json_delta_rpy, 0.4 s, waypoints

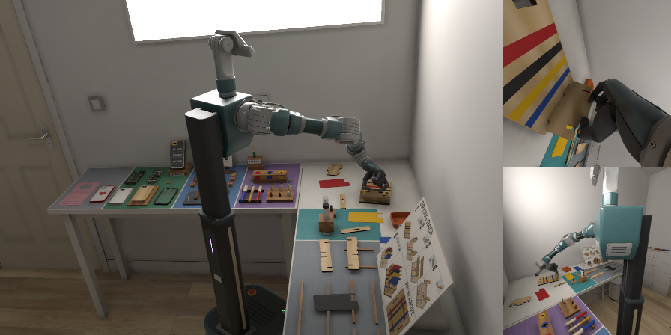R 469 -402 66, -69 -30 -66, 41 -91 -2, 19, tips 16 23 107, 17 69 108, 7 46 62, -10 43 56, -22 42 51. Base. Camera -1025 -1275 1115, 60 66 -46, 70 -71 -11

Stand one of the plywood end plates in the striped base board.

{"arm": {"position": {"x": 5.7, "y": 2.8, "z": 0.0}, "rotation": {"roll": -3.2, "pitch": 6.7, "yaw": -0.2}, "grip": 0.04, "thumb": {"thumb_x": 0.4, "thumb_y": 10.0, "thumb_z": -3.9}, "index": {"index_x": 1.9, "index_y": -11.6, "index_z": -5.5}, "middle": {"middle_x": 0.0, "middle_y": 0.0, "middle_z": -0.1}, "ring": {"ring_x": -0.3, "ring_y": 0.5, "ring_z": -0.5}, "little": {"little_x": 0.4, "little_y": 0.0, "little_z": 0.1}}, "base": {"forward": 0.1, "left": 0.0, "turn_left": 0.0}}
